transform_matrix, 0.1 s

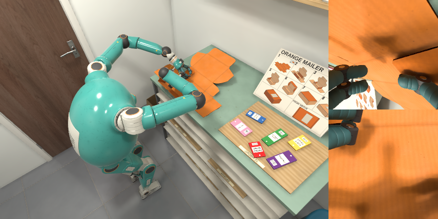R 517 -4 1, 50 -3 -86, -1 -100 3, 126, tips 0 -102 125, 12 103 128, -12 102 128. L 619 39 35, 32 -70 -64, 78 58 -24, 39, tips 0 28 130, 12 -28 130, -12 -28 131. Base. Camera -59 -838 979, 29 59 -75, 82 -56 -12
right matrix: 0.863 -0.008 0.504 0.517 0.007 -1.000 -0.028 -0.004 0.504 0.028 -0.863 0.001; gripper: 0.126; thumb: 0.000 -0.102 0.125; index: 0.012 0.103 0.128; middle: -0.012 0.102 0.128
left matrix: -0.541 0.780 0.316 0.619 0.424 0.576 -0.699 0.039 -0.727 -0.244 -0.642 0.035; gripper: 0.039; thumb: 0.000 0.028 0.130; index: 0.012 -0.028 0.130; middle: -0.012 -0.028 0.131
base: 0.000 0.000 0.000

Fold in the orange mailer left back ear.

right matrix: 0.866 -0.006 0.500 0.517 -0.009 -1.000 0.003 -0.004 0.499 -0.007 -0.866 -0.014; thumb: 0.000 -0.098 0.129; index: 0.012 0.102 0.128; middle: -0.012 0.089 0.137
left matrix: -0.542 0.779 0.314 0.615 0.423 0.576 -0.699 0.048 -0.726 -0.246 -0.642 0.042; gripper: 0.040; thumb: 0.000 0.029 0.130
